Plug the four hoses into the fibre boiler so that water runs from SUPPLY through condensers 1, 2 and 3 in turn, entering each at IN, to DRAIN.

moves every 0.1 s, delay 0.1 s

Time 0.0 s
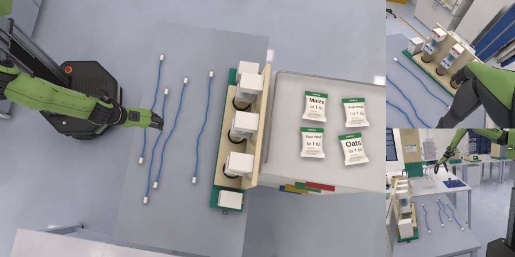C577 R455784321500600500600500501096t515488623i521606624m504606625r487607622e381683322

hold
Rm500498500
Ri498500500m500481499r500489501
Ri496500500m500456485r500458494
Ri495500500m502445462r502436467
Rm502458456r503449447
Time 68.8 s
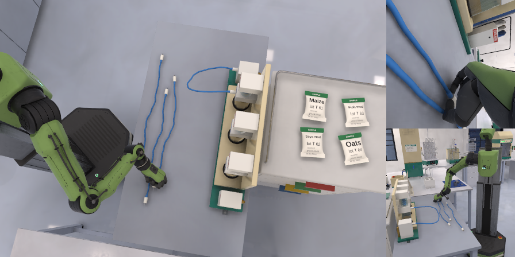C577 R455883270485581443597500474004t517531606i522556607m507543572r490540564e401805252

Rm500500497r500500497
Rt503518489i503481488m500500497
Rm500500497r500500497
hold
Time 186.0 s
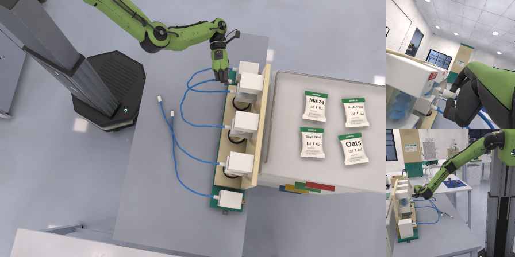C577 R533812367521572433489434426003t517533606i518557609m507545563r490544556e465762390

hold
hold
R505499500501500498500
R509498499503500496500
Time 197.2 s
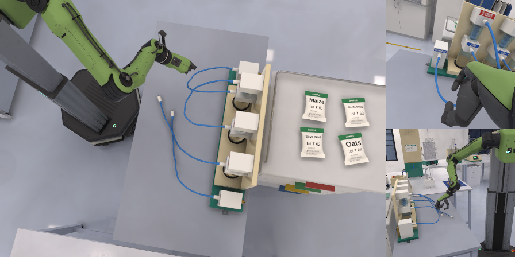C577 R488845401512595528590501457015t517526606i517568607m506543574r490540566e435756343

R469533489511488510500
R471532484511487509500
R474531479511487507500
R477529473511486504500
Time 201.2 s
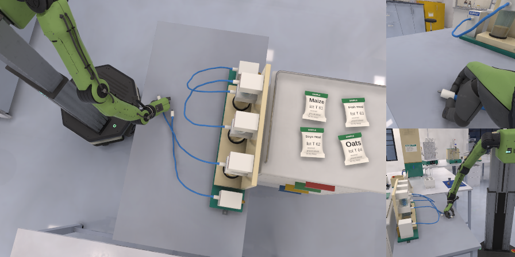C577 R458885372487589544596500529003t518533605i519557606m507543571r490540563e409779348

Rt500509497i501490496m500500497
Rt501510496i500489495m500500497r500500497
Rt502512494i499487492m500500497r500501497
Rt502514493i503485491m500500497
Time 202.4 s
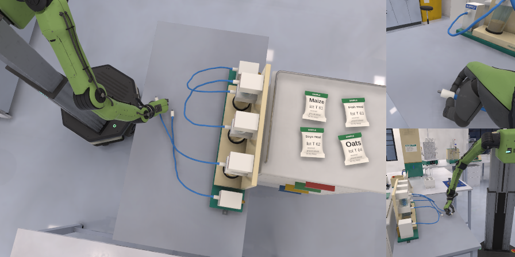C577 R455878367478590538596515523003t518534606i518558608m507545562r490543555e411768338

R512499474489515504500i505480486
R513499473489516503500t502516491i504483490r500501500
R514498472489516501500t501512494i503487493m500500499r500501499
R515497471488515500500t501510495i502489494
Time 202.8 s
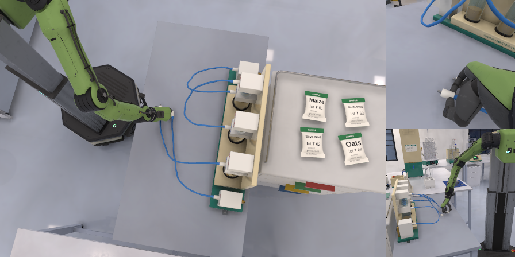C577 R460877356478593529597523498003t518534606i518558608m507545562r490543555e414763336

R516496470488514498500r499500500
R517494469487514497500
R518492469487514496500
R518489470487514495500m500500501r500500501
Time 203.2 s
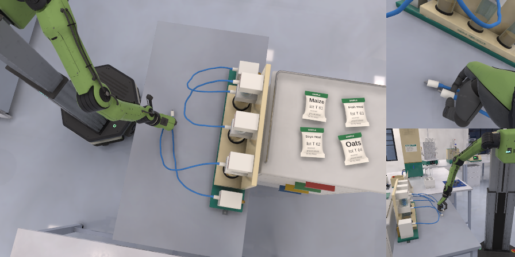C577 R467876342485598516594519473003t518533606i518558608m507545561r489544555e417760335

R518487470487513494500
R520485471487512494500
R520483472486512493500
R519481473486512492500
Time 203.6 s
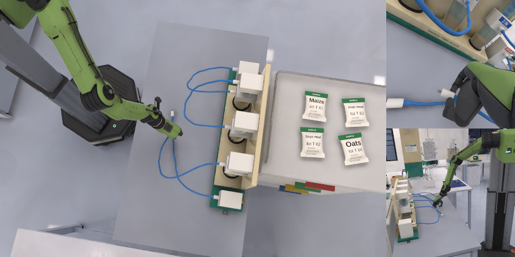C577 R475871328494600499588505453003t518533607i518558608m507545562r489544556e421757335

R519479474487511491500
R519477475487511491500
R519474477487511490500
R519473479486510490500
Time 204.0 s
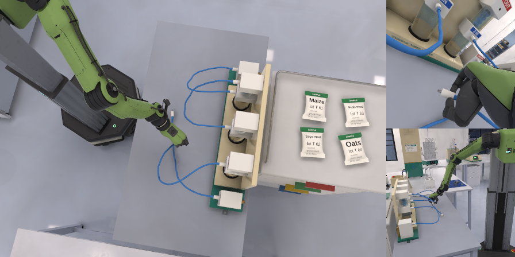C577 R484862316505598480578484439004t518533607i518558608m507545562r489544556e425755336

R519471481486509490500t501511494i503488493
R518469483487509490500t501512494i503487493
R517467485487509489500t500510495i500488494
R517466488487509489500
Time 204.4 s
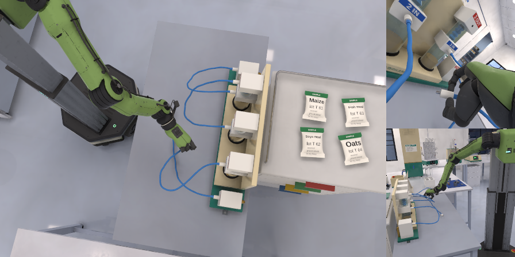C577 R492849307514590460564461434003t518533606i524557608m507545562r489544556e429754338

R516465492487509489500t502513493i502487492
R516464495487509489500t502515491i504484490
R516463498487510489500t502517489i504482488
R516462503488510488500t502519488i505481487
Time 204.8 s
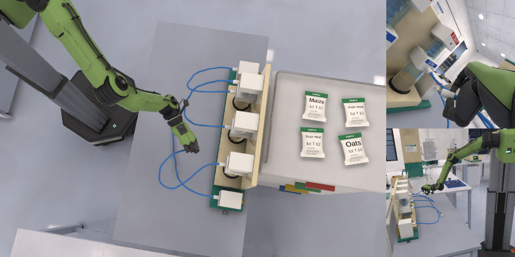C577 R500834302522578441547439436003t518533606i518558608m507545562r489544556e434753340

R515461509489510488500t502521487i505479485
R515460514489511488500t502522487i505478484
R515459521491512488500
R515462529494512489500
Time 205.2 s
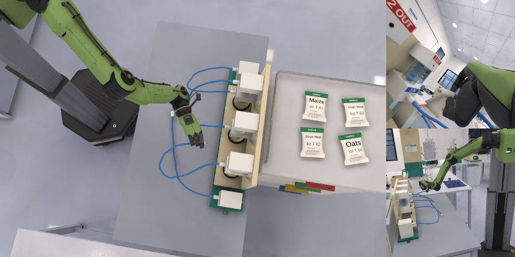C577 R507817305524563426525422442003t518534606i518558608m507545562r489544556e440753345

R517468538498510491500
R518475543503508493500
R519482546507504495500
R519488546510501496500
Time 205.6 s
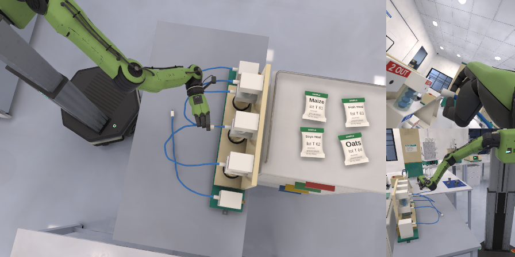C577 R514803320520557421505418442003t518534606i518558608m507545562r489544556e447753352

R518490544510499497500
R516491536509498498500
R509495519
hold
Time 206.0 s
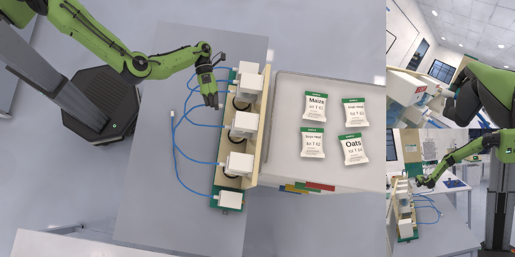C577 R522799338523567429501427431003t518534606i519558608m507545562r489544556e451754358

R500500500500500500500t502521488i505479485
Rt502517491i504482489r500500499
R500500500t501512494i503486492m500500499
Rt500509495i502488493
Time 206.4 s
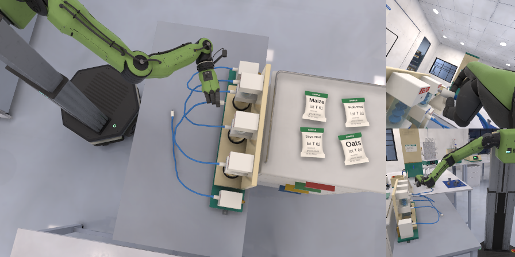C577 R523799340523568430501428430003t518534606i518558608m507545562r489544556e452754359

hold
R499500500t500510495m500500501
hold
R499500500
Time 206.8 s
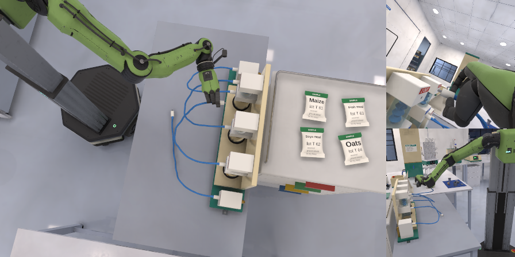C577 R523799340523568430501428430003t518533606i518558608m507545561r489544555e452754359

R500500500
R500500500
hold
hold
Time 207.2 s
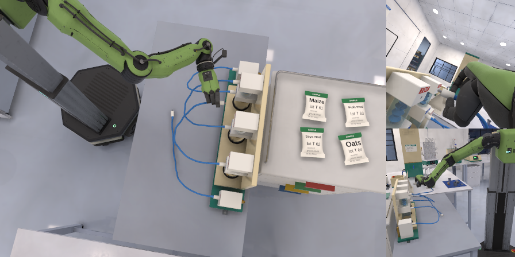C577 R522799340523568430501428430003t518533606i518558608m507545562r489544555e452754359

hold
hold
R500504500e500505500
R500512500e500512500
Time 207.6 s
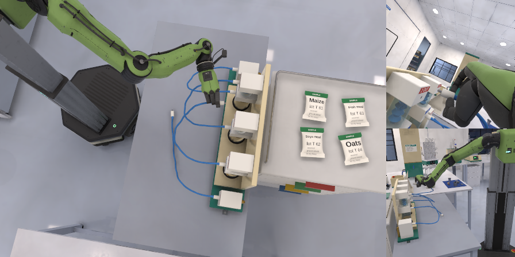C577 R522799339523568430501428430003t518533606i518558608m507545562r489544555e452754359

R500519500e500519500
R500520501e500520500
R500515501e500515500
hold
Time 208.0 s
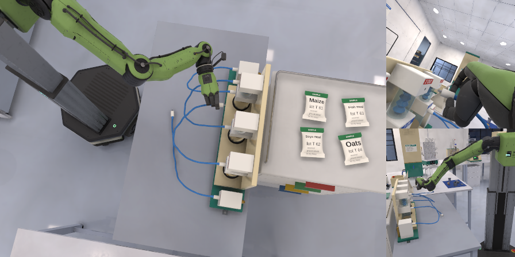C577 R522806339523568430501428430003t518533606i518558608m507545562r489544555e452761359

hold
hold
hold
hold
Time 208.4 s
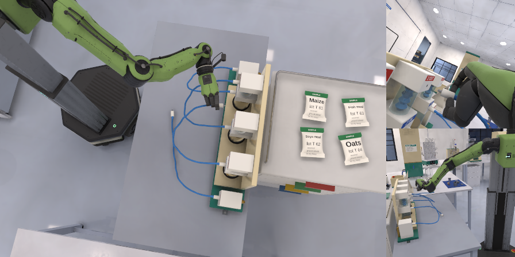C577 R522807340523568430501428430003t518533606i518558608m507545562r489544555e452762359

hold
R500500500
hold
R498501499
R493505489499504499500
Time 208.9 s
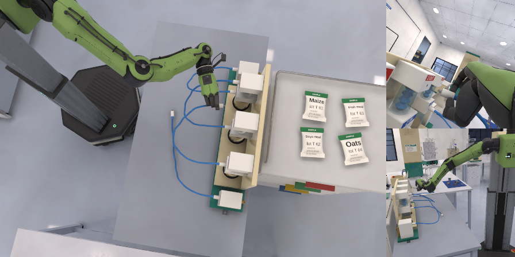C577 R522808339523568430501428430003t518533606i518558608m507545562r489544555e452762359

R488509479498508497500
R494510474500509496500
R505508475504509495500
R515504483507506496500t501511495i503487492r500500501
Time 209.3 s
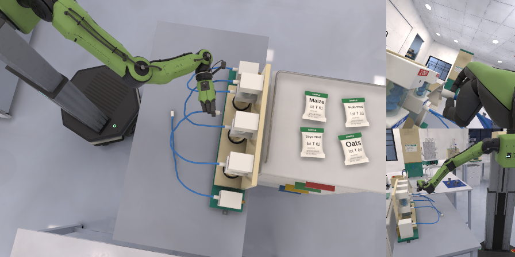C577 R519811332519566428492428431003t518533606i518558608m507545562r489544555e451765359

R518502492508502498500t501513493i503485490
R512500498505500499500t501516491i504483488
Rt501518490i504481487
Rt502520488i505480485
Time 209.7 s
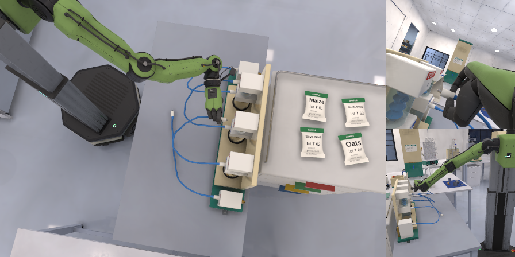C577 R525812327518572433486435426003t518533606i519558608m507545562r489544556e453766364

R500499500500500500500t502516492i504483489
Rt501512494i503487492m500500499r500500499
Rt500510496i502488494
hold
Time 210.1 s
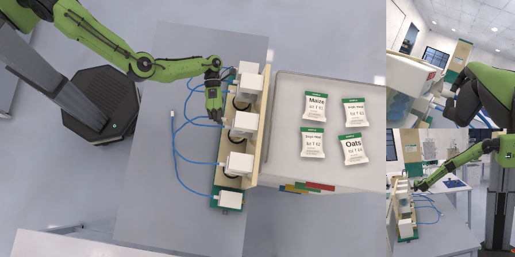C577 R526812327518572434486435425003t518533606i518558608m507545562r489544556e453765364

hold
hold
hold
hold
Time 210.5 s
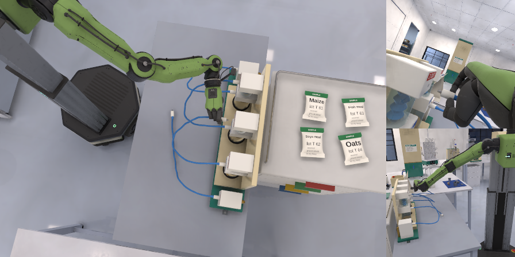C577 R526812327518572434486435425004t517533607i518558608m507545562r489544555e453765364

hold
hold
hold
hold
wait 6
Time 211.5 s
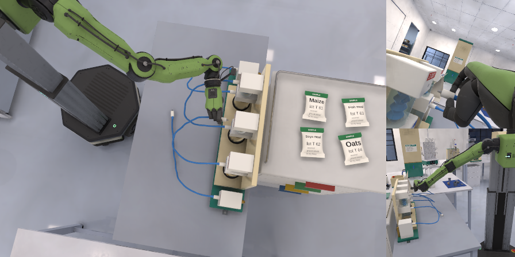C577 R526812327518572434486435425004t517533607i518558608m507545562r489544555e453765364

hold
hold
hold
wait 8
Rt501511494m500500501r500500501
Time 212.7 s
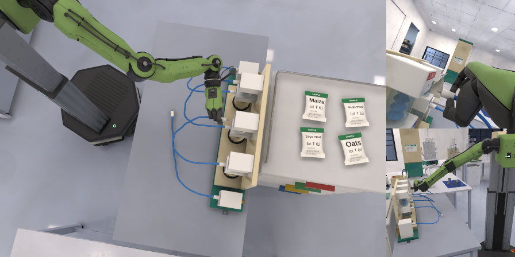C577 R526812327518572434486435425004t517533607i518558608m507545562r489544555e453765364

hold
hold
hold
hold
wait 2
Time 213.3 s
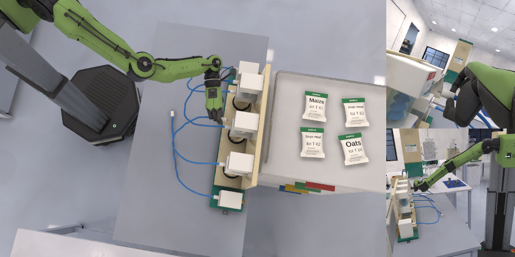C577 R526812327518572434486435425004t517533607i518558608m507545562r489544556e453765364

hold
hold
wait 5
R505499500503502499500
R510498500507503499500
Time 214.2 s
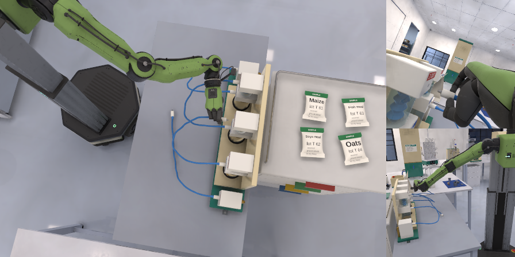C577 R526812327518572434486435425004t517533607i518558608m507545562r489544556e453765364

R512498500507503499500
R510498500506502499500t502513493i503486491
R508499499505501499500t502515492i503484490
R507499499504500499500i503485490
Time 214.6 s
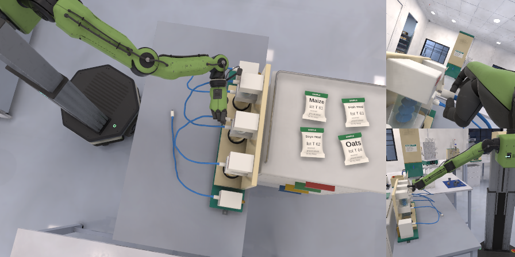C577 R530812327517578440481443420004t517533607i518558608m507545562r489544556e457765369

R506499499504500499500t501512494i502487492
R506500500t502513494i502486492
R505500500502499500500t502515492i501484490
Rt503517490i500482488
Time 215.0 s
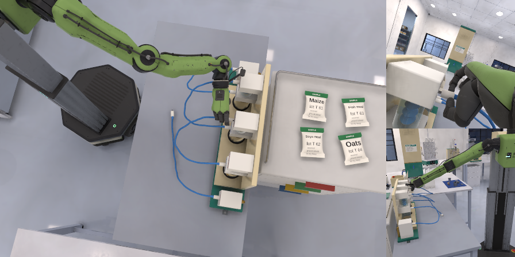C577 R531811327517581444480447417003t517533606i522557608m507545562r489544556e458764371

Rt504519489i503481487
Rt504521487i504479485
R503500500t505522486i505478484
hold
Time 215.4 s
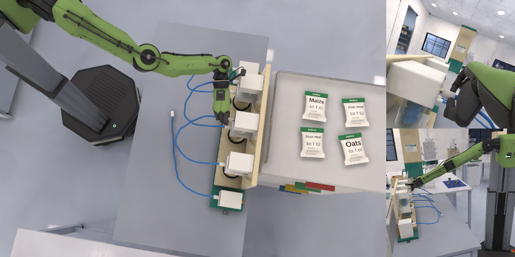C577 R532812327517582445480448417003t517534606i518558608m507545562r489544556e458763372

Rt504522487
hold
R503500500500500500500
R504501500502502498500
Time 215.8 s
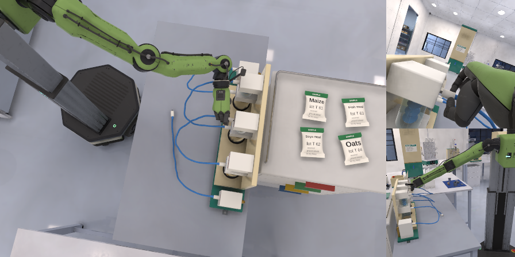C577 R532812327518582445481448417003t517534606i518558608m507545562r489544556e458763372

R506501501504503496500
R507501501504502497500
R507501500503500498500
R507501500
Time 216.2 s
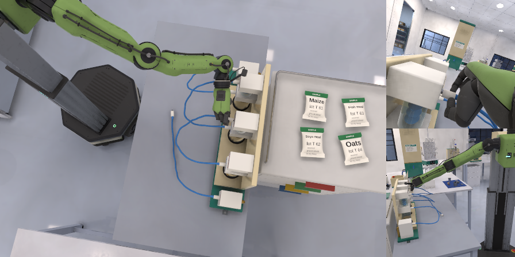C577 R533812327519583448476453415002t516534606i518558608m507545562r489544556e459763373

R507501500501499500500
hold
R506501500i505478485
hold
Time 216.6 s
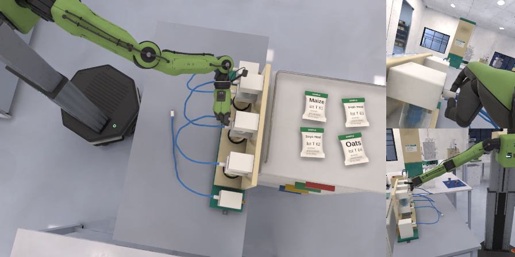C577 R533812327520584449475454415002t516534606i518558608m507545562r489544556e460763374

hold
hold
hold
hold
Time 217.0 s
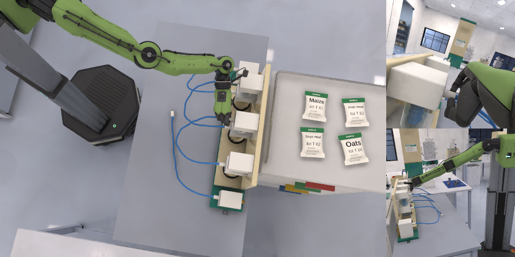C577 R534812327520584449475454415002t516534606i518558608m507545562r489544556e460763374

R505500501502500499500
R506500501503500498500
R507500501503500498500
R508500501
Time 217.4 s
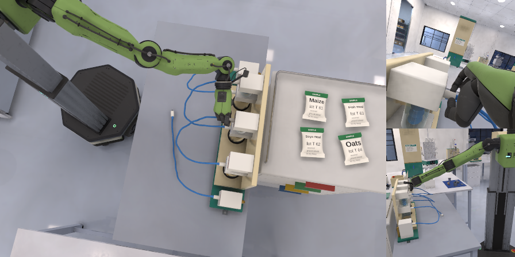C577 R534812327521584450474456414002t515534606i518558608m507545562r489544556e460762375

R508500501502499500500
hold
hold
R504500501498499501500
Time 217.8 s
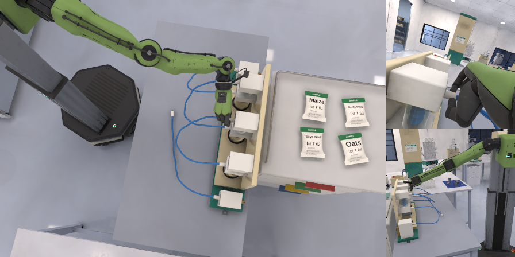C577 R534812327521585452473458413002t514535606i518558608m507545562r489544556e461762375

R501500501496499501500
R499500501495499501500
R497500502495499501500
R497500502
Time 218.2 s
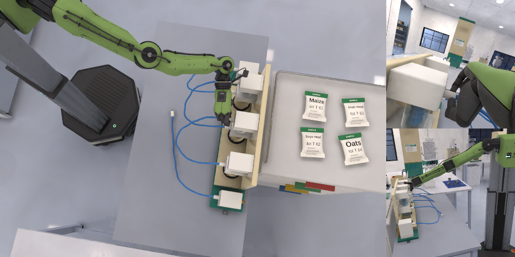C577 R534812327521583448474454415002t515535606i518558608m507545562r489544556e460763374

hold
hold
hold
Rt501512494i502488493
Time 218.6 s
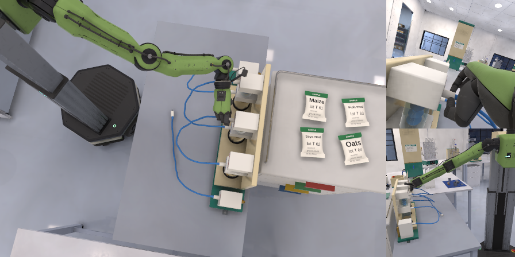C577 R534812327521582446475451416002t517534606i518558608m507545562r489544556e459763373

Rt499500500i500499500
Rt500498500i500501500
Rt500497500i500502500
Rt500496499i500502499
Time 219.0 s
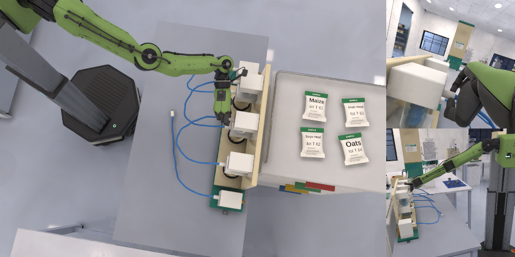C577 R534812327521582446475451416005t516533606i518560609m507545562r489544556e459763373

Rt500493500i499508499m500499503r500499502
Rt500494501i499509499m500499506r501497506
Rt500497500i499505499r501497506
Rt501500500i500501500m500500506r501498507
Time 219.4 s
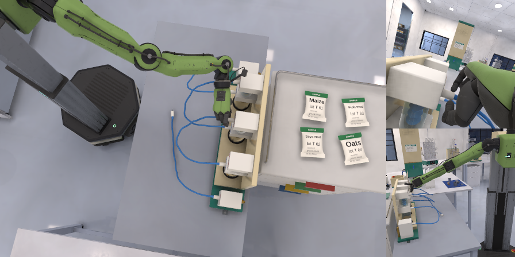C577 R533812327520582446475451416015t516526606i517567608m507544565r489542558e459763373

Rm500500506
R498495502498500500500m500499505r500500503
R497488506495500501500r500500502
R496480507492499500500
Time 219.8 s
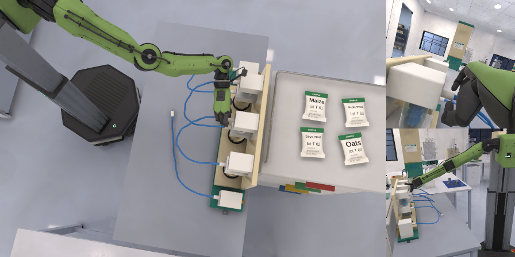C577 R533812327520581445475450417015t517526606i517568608m507544573r490540565e459763372

R496474506490499500500
R496470504488497499500
R498466503486495498500
R495468502485496499500
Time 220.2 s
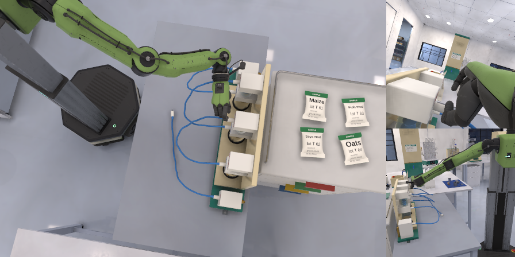C577 R532801330522572435477439424014t517526606i517568608m507543574r490540566e457760366

R490473501486499501500
R489482500490501502500
R494492500495501501500
hold
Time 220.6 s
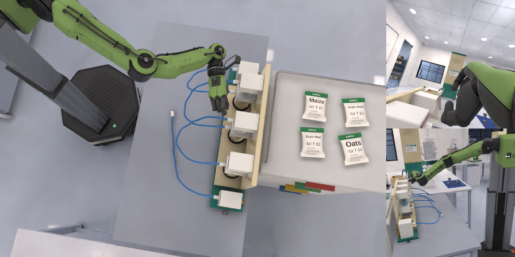C577 R529789330524559423479425437014t517526606i517568608m507543574r490540566e457755361

hold
B499500499
B493500494
B480500485
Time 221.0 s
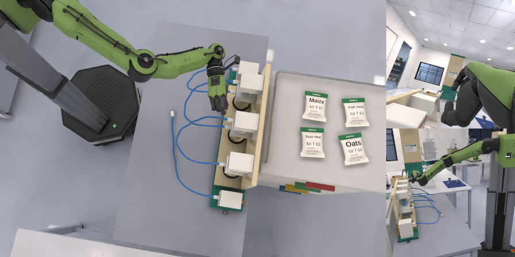C577 R528789329524558422479425438014t517526606i517568608m507543574r490540566e456755360

B466501475
R496500494 B454501465
B445502459
R498499497 B440503455
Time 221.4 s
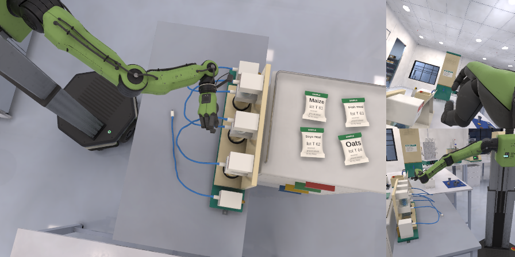C577 R516789307518558420475424439014t517526606i517568608m507543574r490540566e446755342

B439503454
B441502458
B448502464
B458501469
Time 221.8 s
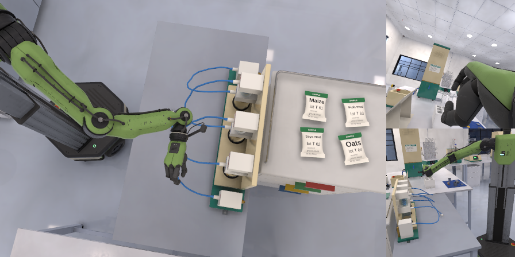C577 R484789263508558419467425443014t517526606i517568608m507543574r490540566e420755309

R501500503 B470501478
B484500489
R503500505 B499500498
B512500502
